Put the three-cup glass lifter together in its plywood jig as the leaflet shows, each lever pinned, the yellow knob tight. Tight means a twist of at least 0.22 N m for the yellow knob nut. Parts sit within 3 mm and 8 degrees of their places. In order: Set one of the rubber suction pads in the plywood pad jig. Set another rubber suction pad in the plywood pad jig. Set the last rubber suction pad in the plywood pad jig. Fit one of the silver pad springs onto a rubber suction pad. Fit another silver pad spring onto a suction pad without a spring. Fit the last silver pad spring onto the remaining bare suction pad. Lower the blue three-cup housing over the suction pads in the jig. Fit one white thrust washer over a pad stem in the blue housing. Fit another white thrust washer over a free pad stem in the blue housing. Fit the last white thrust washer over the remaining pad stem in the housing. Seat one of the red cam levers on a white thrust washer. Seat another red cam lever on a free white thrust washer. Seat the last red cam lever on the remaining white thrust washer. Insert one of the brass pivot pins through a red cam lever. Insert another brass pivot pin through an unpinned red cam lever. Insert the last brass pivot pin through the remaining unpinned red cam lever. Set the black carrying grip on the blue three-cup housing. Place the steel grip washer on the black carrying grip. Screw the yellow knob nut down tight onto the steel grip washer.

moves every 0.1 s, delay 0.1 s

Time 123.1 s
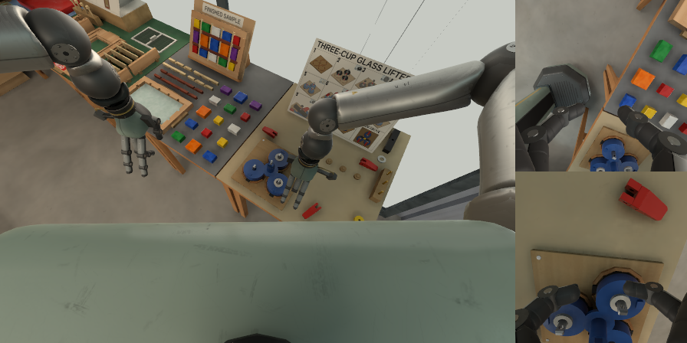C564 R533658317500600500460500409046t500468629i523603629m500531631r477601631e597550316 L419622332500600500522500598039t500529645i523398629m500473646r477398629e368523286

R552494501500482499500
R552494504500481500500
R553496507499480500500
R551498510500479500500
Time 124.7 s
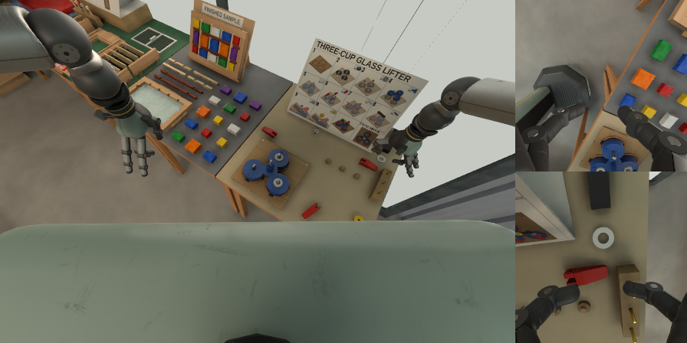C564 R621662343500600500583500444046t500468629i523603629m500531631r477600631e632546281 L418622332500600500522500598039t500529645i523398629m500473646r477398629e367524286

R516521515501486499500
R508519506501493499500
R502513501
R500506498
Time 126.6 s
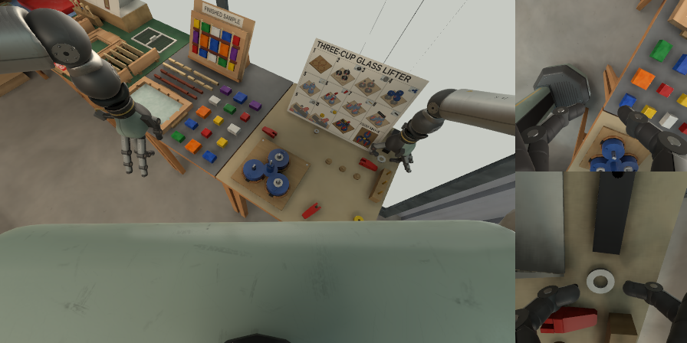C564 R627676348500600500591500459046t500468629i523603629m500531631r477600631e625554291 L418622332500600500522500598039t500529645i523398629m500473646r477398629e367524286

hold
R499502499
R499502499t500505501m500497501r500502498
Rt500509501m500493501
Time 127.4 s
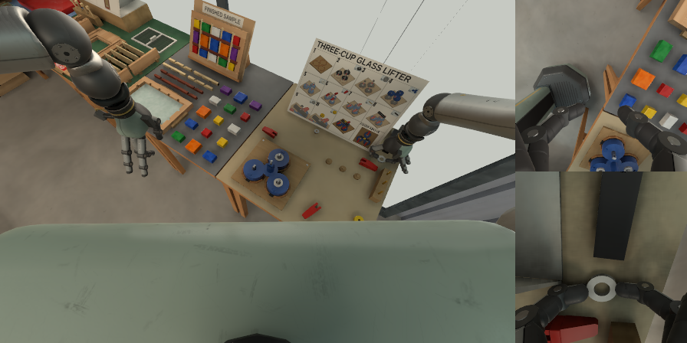C564 R627678349500600500591500459028t500477629i523603629m500523630r477600632e624556292 L419622332500600500522500598039t500529645i523398629m500473646r477398629e367524286

Ri500494505r500496503
Rt500501500i500494505m500497500r500495504
Ri500494505m500497500r500497502
Rt500502500i500494505r500499501
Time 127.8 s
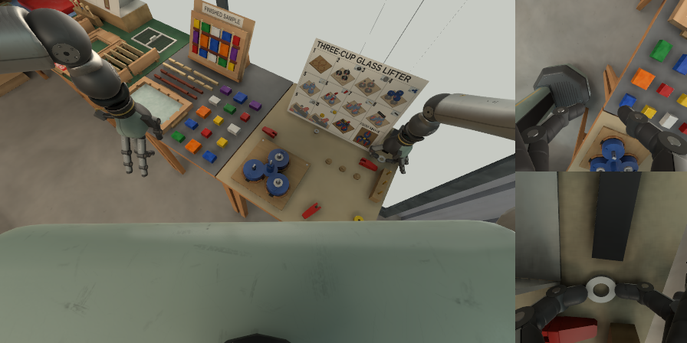C564 R627679348500600500591500459028t500477627i523597634m500522629r477592638e624556292 L418622332500600500522500598039t500529645i523398629m500473646r477398629e367524286

Ri500493505m500497500
Ri500496503r500501499
Ri500499501
R500500498i500499500
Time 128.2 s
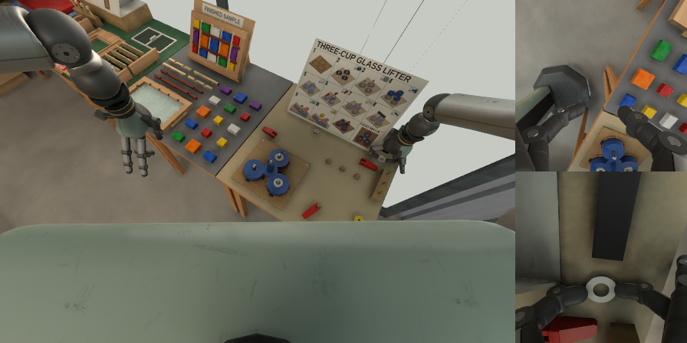C564 R627679348500600500591500459027t500477627i523591639m500522629r477591639e624556292 L418622332500600500522500598039t500529645i523398629m500473646r477398629e367524286

R500498498i500500499m500496500r500498501
R500494498t500503500r500496502
R500490498
R496483495500502499500t500503500m500496499r500496502
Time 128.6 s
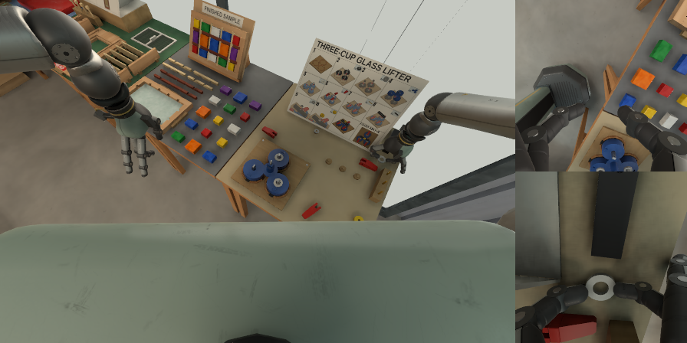C564 R627678348500600500591500459026t500477628i523587641m500520630r477589640e624555291 L418622332500600500522500598039t500529645i523398629m500473646r477398629e367524286

R489474491501505498500r500495502
R481467487501508496500t500503499m500495498r500496502
R474461483501510495500
R465463485501512496500t500504499r500499501
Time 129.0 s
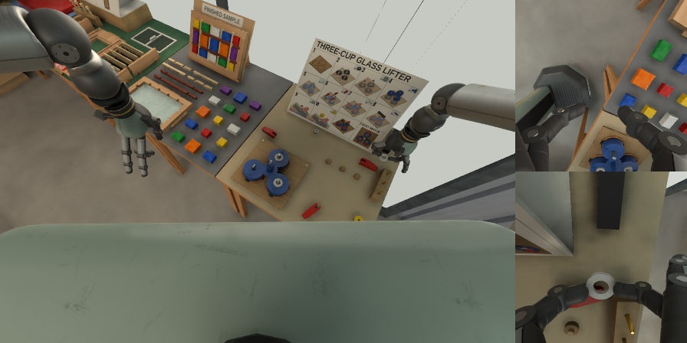C564 R621666344505600501587497451025t500478629i523586642m500520630r477583642e629549286 L418622332500600500522500598039t500529645i523398629m500473646r477398629e367524286

R456471489500513498500
R450481493499512500500
R446488497500511501500
R445492498500511501500
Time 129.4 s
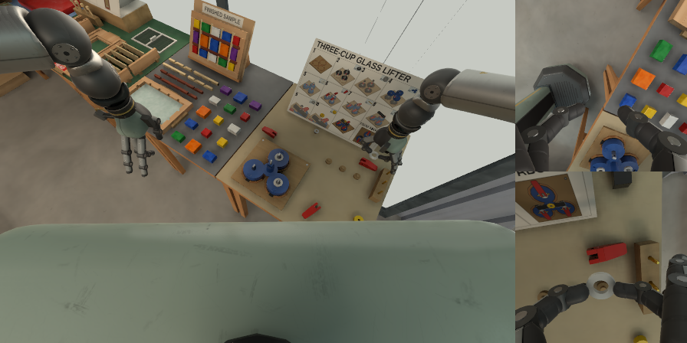C564 R602655340507600501577495436025t500478629i523586642m500520630r477582643e630545284 L418622332500600500522500598039t500529645i523398629m500473646r477398629e367524286

R445492498500512502500
R445492497501512502500
R445493497501511502500
R445492498501511502500e475499529
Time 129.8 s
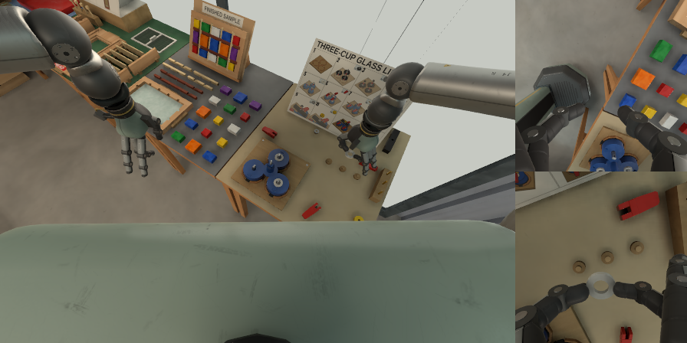C564 R578652339505600501564497423025t500478629i523586642m500520630r477582643e624546293 L418622332500600500522500598039t500529645i523398629m500473646r477398629e367524286

R445492498501511502500e473498528
R445492498501512502500e470501528
R446493498501512502500e468503527
R445493498501511503500e465501527
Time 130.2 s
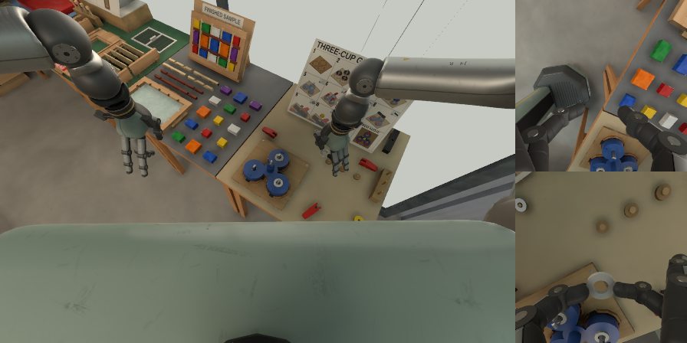C564 R554649339503600502550500413025t500478629i523586642m500520630r477582643e613547305 L419622332500600500522500598039t500529645i523398629m500473646r477398629e367524286

R445492497501511502500e461494527
R446491498502511502500e459492526
R445492497502512502500e456495523 Le501498502
R446494497501512502500e453491520
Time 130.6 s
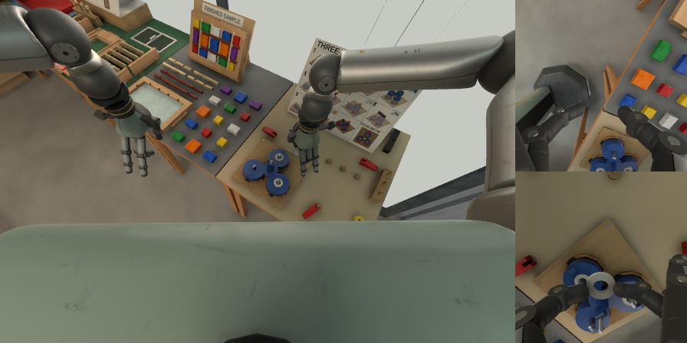C564 R533646339501600503537503407025t500478629i523586642m500520630r477582643e596544316 L419622332500600500522500598039t500529645i523398629m500473646r477398629e367524286

R445496496501513502500e450493518
R448501496500516501500
R449511492499521501500
R454520490498525501500
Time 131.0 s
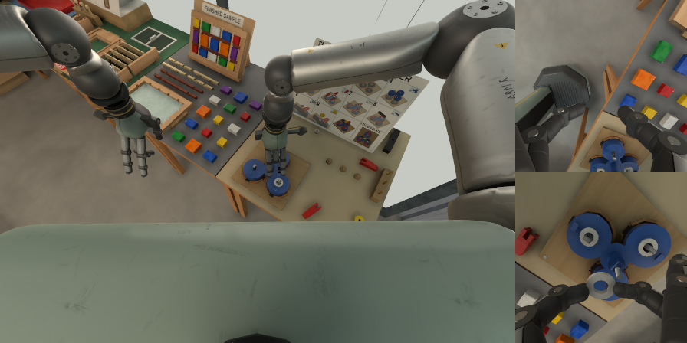C564 R509644338500600504516504401025t500478629i523586642m500520630r477582643e575542324 L419622332500600500522500598039t500529645i523398629m500473646r477398629e367524286

R458526489497527501500
R469526491498521501500
R483523494499513501500
R495515497
